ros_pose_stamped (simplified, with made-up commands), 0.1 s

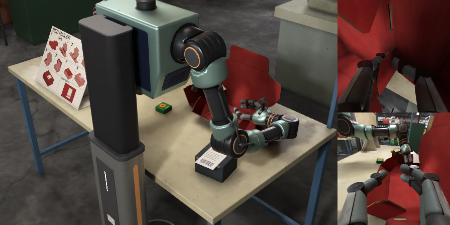R 434 -94 131, 1 100 -7, 99 0 11, 27, tips 0 -23 146, 12 21 147, -12 21 147. L 533 124 25, 22 -48 -85, 12 88 -46, 0, tips 0 4 143, 12 -8 147, -12 -10 146. Base. Camera -774 -1050 1048, 56 64 -52, 75 -66 -3
right_pose: {position: {x: 0.4341, y: -0.0945, z: 0.1312}, orientation: {x: -0.493, y: -0.542, z: -0.509, w: 0.452}}
right_gripper: {position: 0.0267}
right_thumb: {thumb_x: 0.0000, thumb_y: -0.0226, thumb_z: 0.1458}
right_index: {index_x: 0.0115, index_y: 0.0210, index_z: 0.1467}
right_middle: {middle_x: -0.0115, middle_y: 0.0214, middle_z: 0.1468}
left_pose: {position: {x: 0.5332, y: 0.1236, z: 0.0248}, orientation: {x: 0.032, y: 0.962, z: -0.245, w: 0.120}}
left_gripper: {position: 0.0000}
left_thumb: {thumb_x: 0.0000, thumb_y: 0.0038, thumb_z: 0.1426}
left_index: {index_x: 0.0115, index_y: -0.0076, index_z: 0.1474}
left_middle: {middle_x: -0.0115, middle_y: -0.0101, middle_z: 0.1464}
base: {forward: 0.0000, left: 0.0000, turn_left: 0.000}

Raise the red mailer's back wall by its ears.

right_pose: {position: {x: 0.4350, y: -0.0942, z: 0.1304}, orientation: {x: -0.493, y: -0.544, z: -0.508, w: 0.451}}
right_gripper: {position: 0.0264}
right_thumb: {thumb_x: 0.0000, thumb_y: -0.0230, thumb_z: 0.1460}
right_index: {index_x: 0.0115, index_y: 0.0216, index_z: 0.1468}
right_middle: {middle_x: -0.0115, middle_y: 0.0219, middle_z: 0.1472}
left_pose: {position: {x: 0.5318, y: 0.1242, z: 0.0197}, orientation: {x: 0.029, y: 0.963, z: -0.245, w: 0.111}}
left_thumb: {thumb_x: 0.0000, thumb_y: -0.0083, thumb_z: 0.1377}
left_index: {index_x: 0.0115, index_y: 0.0233, index_z: 0.1265}
left_middle: {middle_x: -0.0115, middle_y: 0.0189, middle_z: 0.1294}
base: {forward: -0.0001, left: 0.0001, turn_left: 0.000}
